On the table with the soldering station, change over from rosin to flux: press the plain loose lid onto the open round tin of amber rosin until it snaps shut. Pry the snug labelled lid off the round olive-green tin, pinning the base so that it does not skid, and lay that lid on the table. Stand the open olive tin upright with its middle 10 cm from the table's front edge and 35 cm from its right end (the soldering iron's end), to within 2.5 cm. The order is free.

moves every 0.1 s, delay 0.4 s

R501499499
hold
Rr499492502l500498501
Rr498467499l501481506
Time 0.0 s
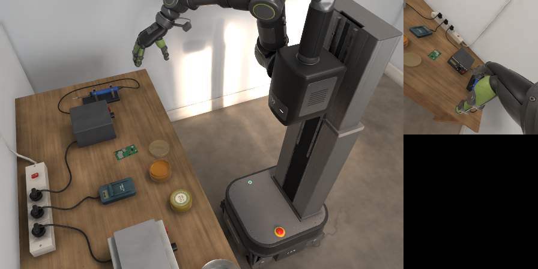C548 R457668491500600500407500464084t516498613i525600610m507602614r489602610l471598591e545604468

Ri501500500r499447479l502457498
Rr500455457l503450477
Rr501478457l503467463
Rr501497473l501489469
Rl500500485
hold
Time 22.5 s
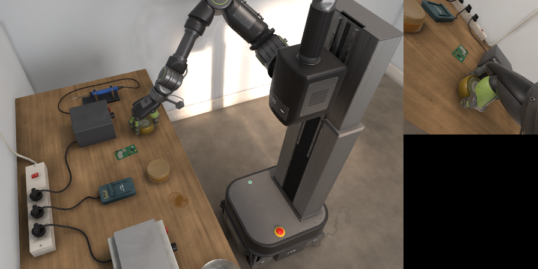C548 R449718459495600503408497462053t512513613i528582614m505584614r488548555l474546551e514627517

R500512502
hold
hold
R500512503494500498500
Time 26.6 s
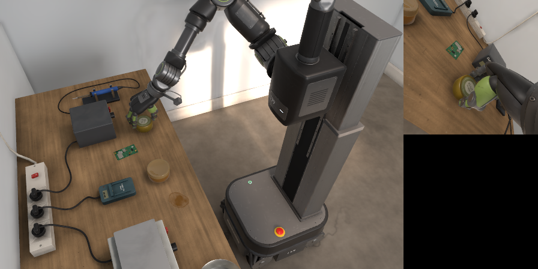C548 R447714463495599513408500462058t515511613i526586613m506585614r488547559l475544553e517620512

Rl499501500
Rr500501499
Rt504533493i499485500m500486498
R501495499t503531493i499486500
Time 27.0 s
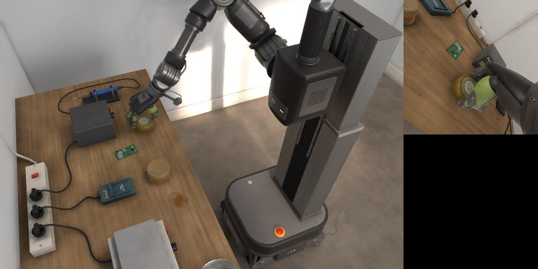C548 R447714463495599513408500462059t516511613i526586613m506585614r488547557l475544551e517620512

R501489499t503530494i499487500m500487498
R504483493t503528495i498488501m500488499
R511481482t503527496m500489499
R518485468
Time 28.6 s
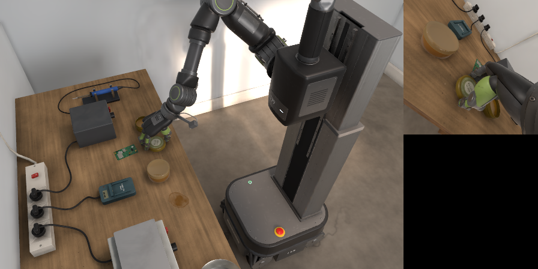C548 R459718441495599513408500462058t516510613i526585613m506584614r488548555l474545551e514618495

Rt503520498i499492500m500493499
Rt501507500i500498500m500498500
R500500500t500499500i500501500m500501500
Rt500498500i500501500
R501499500t500498500i500501500m500501500
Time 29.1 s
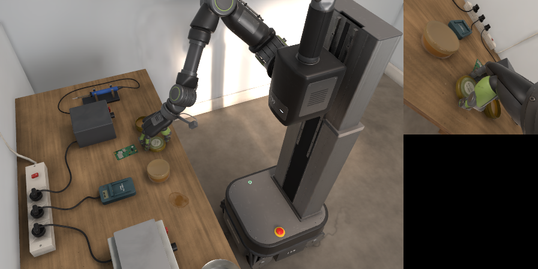C548 R459718440495599513408500462058t515510613i526585613m506584614r488548555l474545551e513619495

R501498500t500498500i500502500m500502500
R501497500t500495500i500506499m500507500r500500501l500500501
R501493500t501492500i500510498m500511500r500500503l500499503
R501487500t501490500i500512497m500514500r500498505l500499502
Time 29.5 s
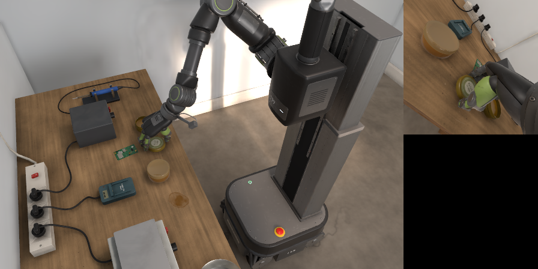C548 R459718441495599513408500462062t515509613i526587613m506586614r488548555l474545551e513619495

R501479499t501494500r500499503l500499504
R501472499r500499504l500500504
R505462501r500500504l500500504
R511456504
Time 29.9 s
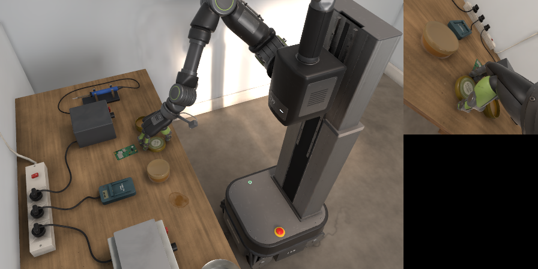C548 R459717441495599513408500462072t516504613i526592612m506593614r488548556l474545552e514618496

R518454507
R523457509i499500500e523494534
R524465509e516502535
R520474507e509507531
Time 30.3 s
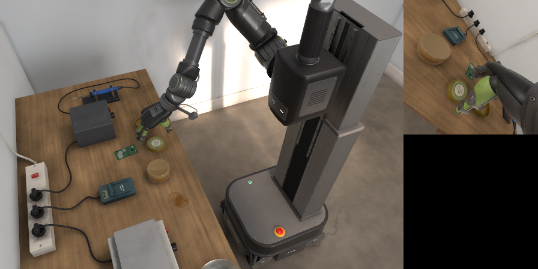C548 R460706441495599513408500462084t516498613i526601610m507602614r488546562l474544557e519613499

R512485504e502508520
R505493501e498507511
hold
hold
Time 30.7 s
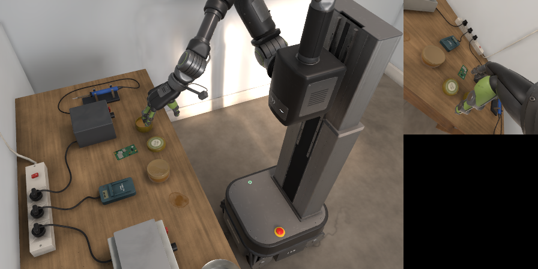C548 R468689444494599512408499462084t516498613i526601609m507602614r488546563l474544558e528610512

hold
hold
hold
hold
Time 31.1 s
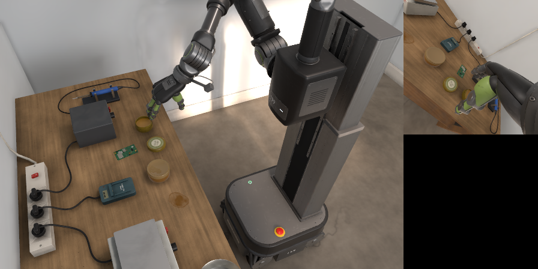C548 R471685446495599513408500462084t516498613i525601609m507602614r488546563l474544558e529613517

hold
hold
hold
hold
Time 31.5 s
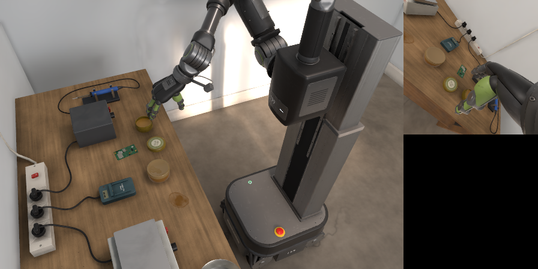C548 R471685446495599513408500462084t516498613i525601609m507602614r488546563l474544558e529613517

hold
hold
hold
hold
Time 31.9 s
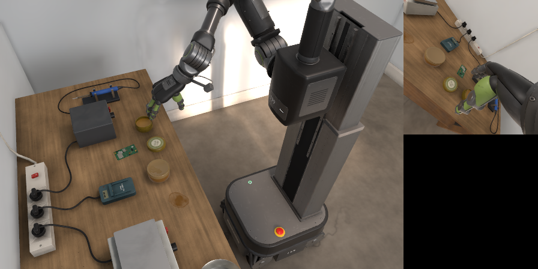C548 R471685446495599513408500462084t516498613i525601609m507602614r488546563l474544558e529613517

done
